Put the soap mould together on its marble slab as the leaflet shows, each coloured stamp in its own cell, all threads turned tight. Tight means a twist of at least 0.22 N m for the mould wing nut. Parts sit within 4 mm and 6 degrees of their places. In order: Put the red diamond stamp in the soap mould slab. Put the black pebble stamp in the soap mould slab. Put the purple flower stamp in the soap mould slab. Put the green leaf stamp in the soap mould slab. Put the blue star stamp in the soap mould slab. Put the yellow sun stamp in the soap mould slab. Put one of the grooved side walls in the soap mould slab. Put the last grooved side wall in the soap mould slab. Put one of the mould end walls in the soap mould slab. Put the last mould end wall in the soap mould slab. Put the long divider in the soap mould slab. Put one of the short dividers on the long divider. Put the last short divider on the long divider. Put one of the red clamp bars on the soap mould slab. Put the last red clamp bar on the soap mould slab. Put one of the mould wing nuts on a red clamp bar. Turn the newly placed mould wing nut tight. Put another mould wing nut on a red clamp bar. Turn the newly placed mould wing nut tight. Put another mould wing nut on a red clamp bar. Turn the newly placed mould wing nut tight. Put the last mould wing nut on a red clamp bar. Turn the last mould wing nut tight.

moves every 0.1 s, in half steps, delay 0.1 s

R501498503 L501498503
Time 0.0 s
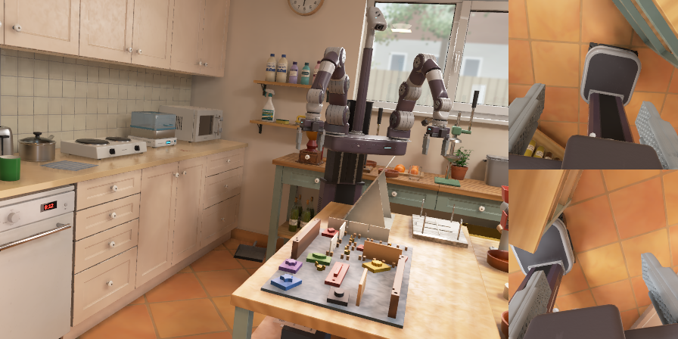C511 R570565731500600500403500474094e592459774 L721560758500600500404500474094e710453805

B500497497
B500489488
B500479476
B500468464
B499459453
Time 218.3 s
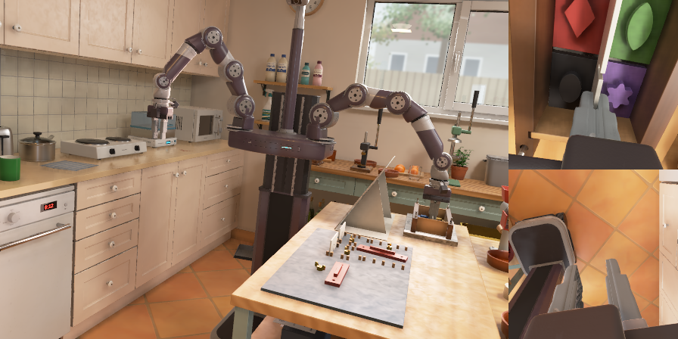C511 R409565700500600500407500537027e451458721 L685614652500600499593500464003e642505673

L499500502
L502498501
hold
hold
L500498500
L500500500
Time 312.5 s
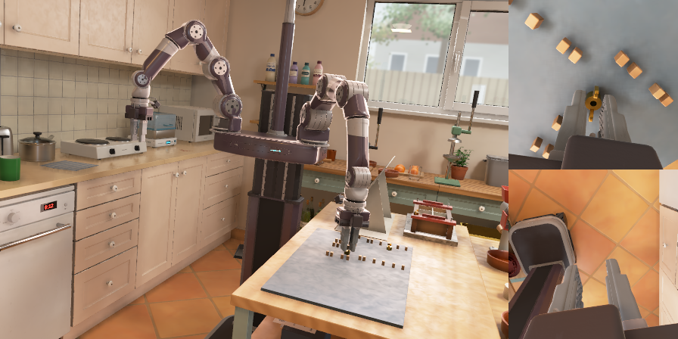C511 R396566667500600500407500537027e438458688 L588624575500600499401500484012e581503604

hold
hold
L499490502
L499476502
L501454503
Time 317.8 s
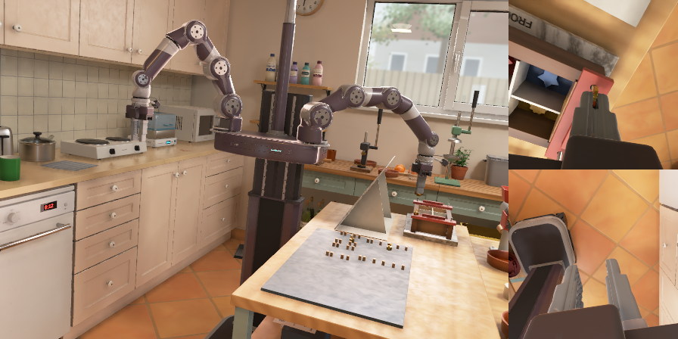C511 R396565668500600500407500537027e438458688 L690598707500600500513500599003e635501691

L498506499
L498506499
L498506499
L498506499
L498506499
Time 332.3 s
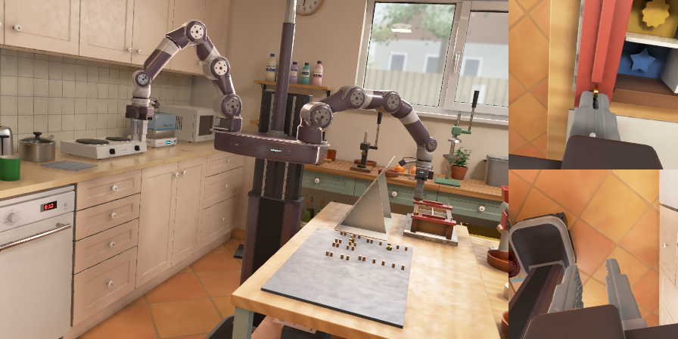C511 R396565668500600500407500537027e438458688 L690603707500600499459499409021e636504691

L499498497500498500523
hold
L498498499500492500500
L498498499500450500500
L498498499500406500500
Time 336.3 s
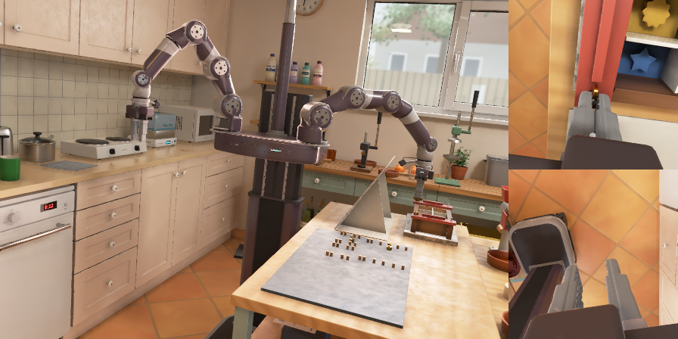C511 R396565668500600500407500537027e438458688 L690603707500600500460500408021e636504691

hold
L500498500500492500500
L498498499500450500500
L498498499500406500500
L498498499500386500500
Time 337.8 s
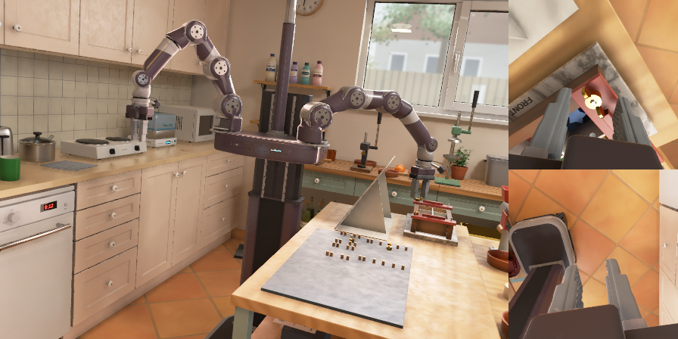C511 R396565668500600500407500537027e438458688 L690603707500600499583501556042e636505691

L498498499501476498460
L498498499500498500489
hold
hold
L498498499500508500500
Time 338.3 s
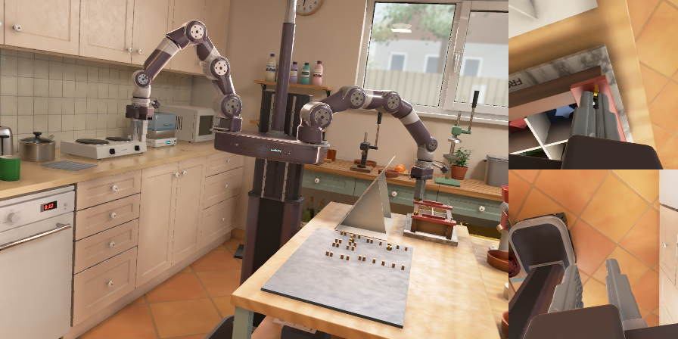C511 R396565668500600500407500537027e438458688 L690603707500600499577500564003e636505691

L498498499500542500500
L498498499500580500500
L498498499500598500500
L498498499500600500500
L498498499500600500500
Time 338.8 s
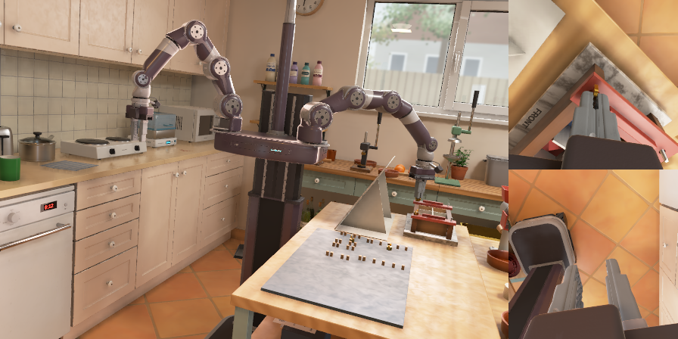C511 R396565668500600500407500537027e438458688 L690603707500600500600500509003e636504691

L498498499500600500500
L498498499500600500500
L498498499500600500500
L498498499500600500500
L499498497500600500500
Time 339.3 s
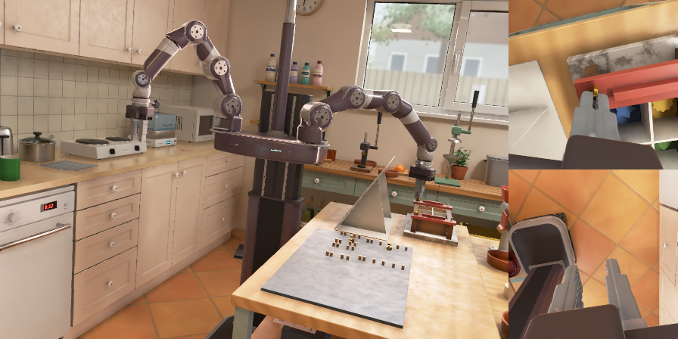C511 R396565668500600500407500537027e438458688 L690603707500600500565499424003e636504691

L499498497500602500500
L499498497500602500500
L499498497500600500500
L499498497500592500500
L499498497500558500500
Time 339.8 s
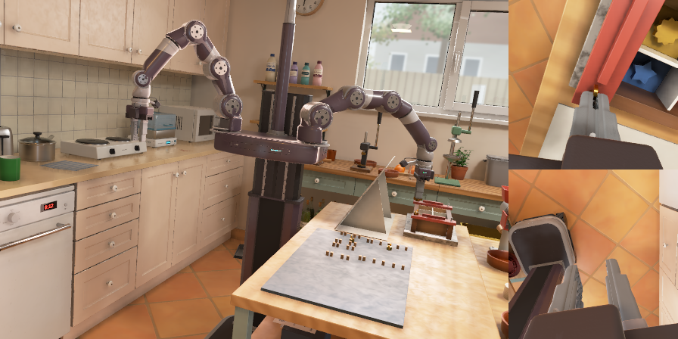C511 R396565668500600500407500537027e438458688 L690603707501600499467500405003e636504691

hold
L499498497500504500500
hold
hold
L499498497500500500540
L499498497500500500540
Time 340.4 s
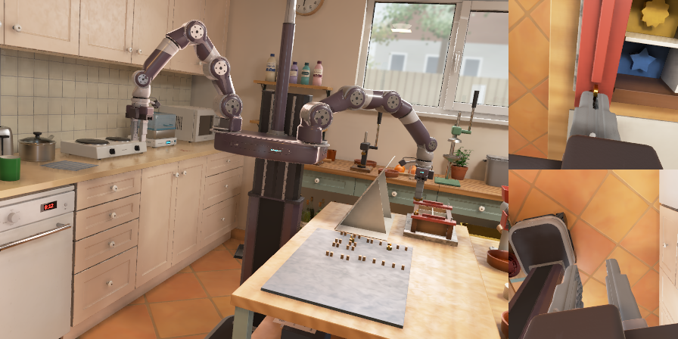C511 R396565668500600500407500537027e438458688 L690603707501600499459500409003e636504691

L499498497500500500535
hold
L498498499500492500500
L498498499500456500500
L498498499500418500500
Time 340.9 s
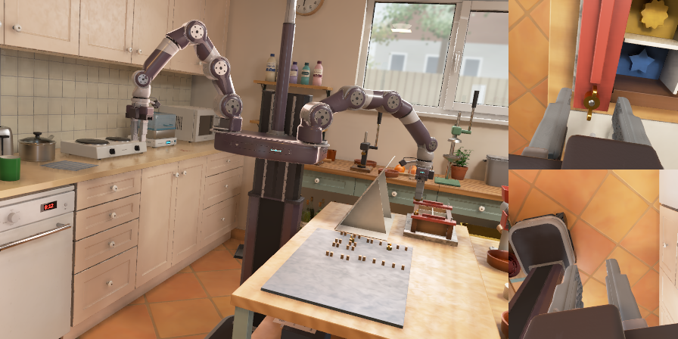C511 R396565668500600500407500537027e438458688 L690603706500600499465500406044e636504691

L498498499500402500500
L498498499500398500500
L498498499500396500500
L498498499500398500500
L498498499500398500500
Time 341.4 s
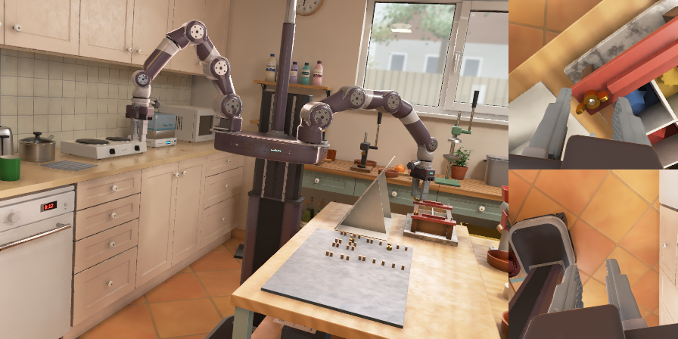C511 R396565668500600500407500537027e438458688 L690603707500600500556500417044e636504691

L498498499500398500500
L498498499500398500500
L498498499500398500500
L498498499501398498500
L498498499501398498500
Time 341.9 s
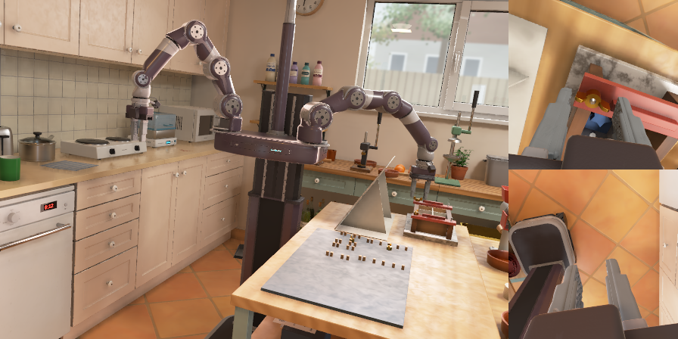C511 R396565668500600500407500537027e438458688 L690603707500600499600500500044e636504691

L498498499500398500500
L498498499500398500500
L498500499500398500500
L498500499500404500460
L500498500500442500460
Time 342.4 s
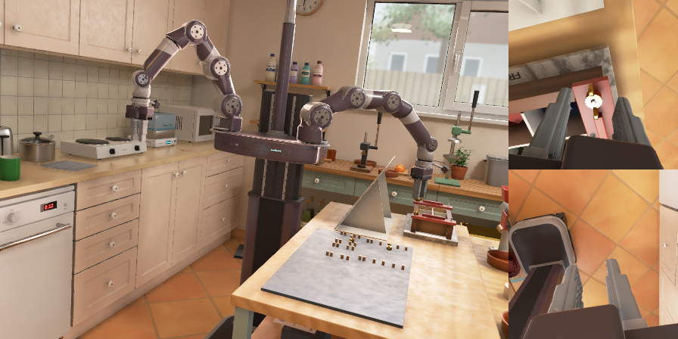C511 R396565668500600500407500537027e438458688 L690603707500600499556501583041e636505691

L500496500501480498474
hold
L498498499500504500500
L498498499500522500500
L498498499500538500500
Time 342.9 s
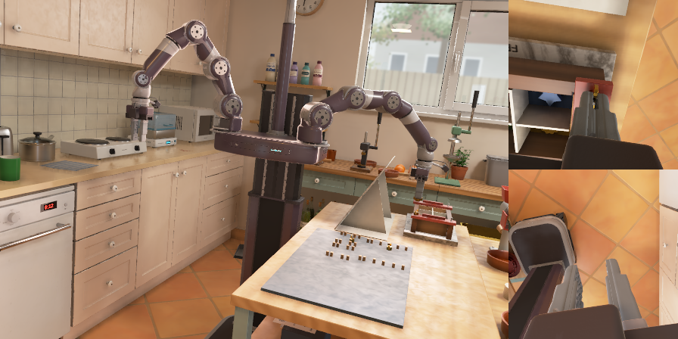C511 R396565668500600500407500537027e438458688 L690603707500600499544501590003e636505691

L498498499500540500500
L498498499500534500500
L498498499500522500500
hold
hold
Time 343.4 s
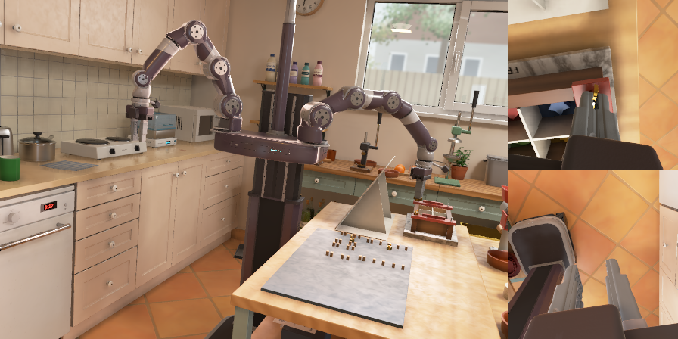C511 R396565668500600500407500537027e438458688 L690603707500600499566500575003e636505691

L498498499500502500510
hold
hold
hold
L497496496
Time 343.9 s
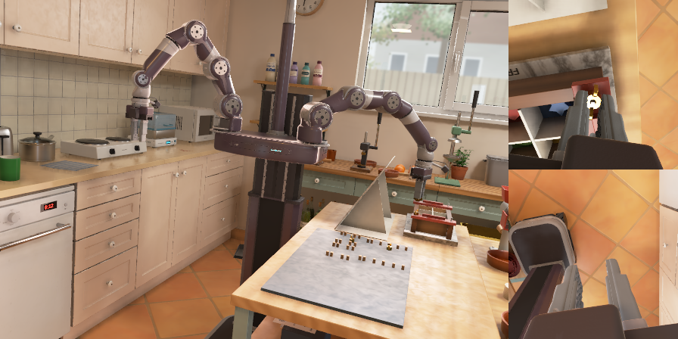C511 R396565668500600500407500537027e438458688 L690603707500600499567500575013e636505691

L494490490500502500500
L488482480500506500504
L476478453500514500500
L459480421500524500500
L446486398500532500500
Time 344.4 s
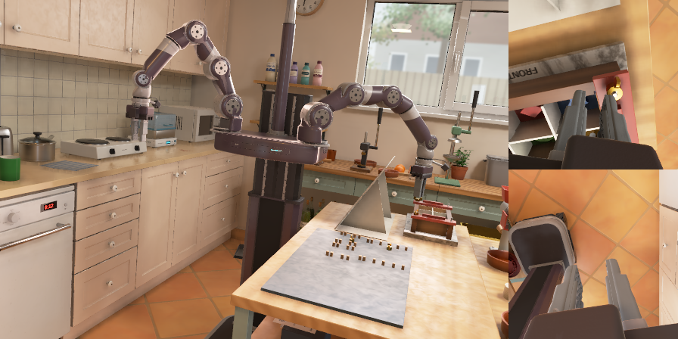C511 R396565668500600500407500537027e438458688 L687600699500600499572500569017e634499688

L440494384500536500500
L436498379499538502500
L435498381499540502500
L435498381499540502500
L435498381497540501500
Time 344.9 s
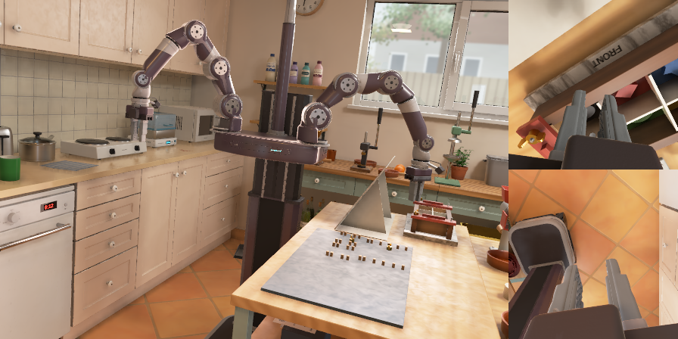C511 R396565667500600500407500537027e438458688 L669599664501600500593499537017e626485667

L432498382497540501500
L431498383499542502500
L430498385499542502500
L430500385497542501500
L429500384497544501500
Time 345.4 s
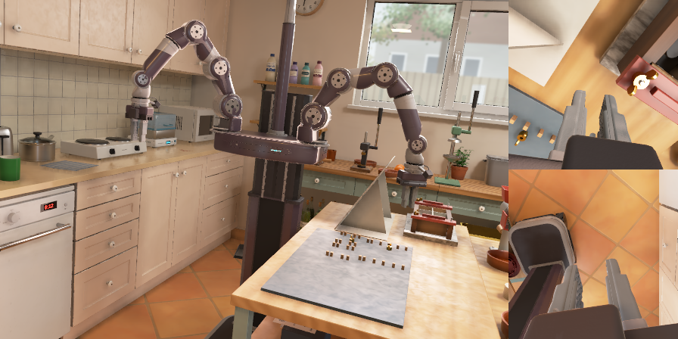C511 R396565667500600500407500537027e438458688 L651599632501600500600499498017e617481647

L428498386499544502500
L427498388498544504500
L427502390498544504500
L433512405497540501500
L446526423497532501500
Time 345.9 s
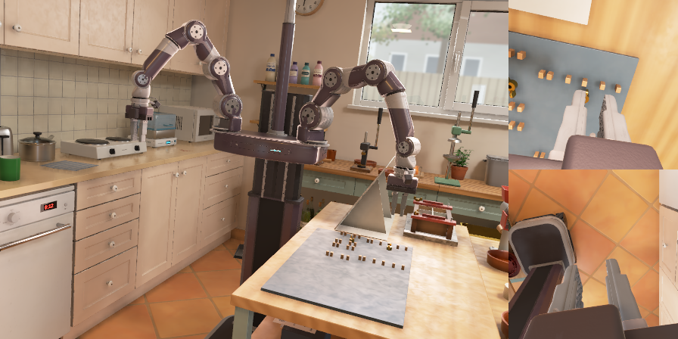C511 R396566667500600500407500537027e438458688 L631600602501600501591500458017e605483628

L467546452498520504500
L486558476496510503500
L498552492497504501500
L500536500
L499518502
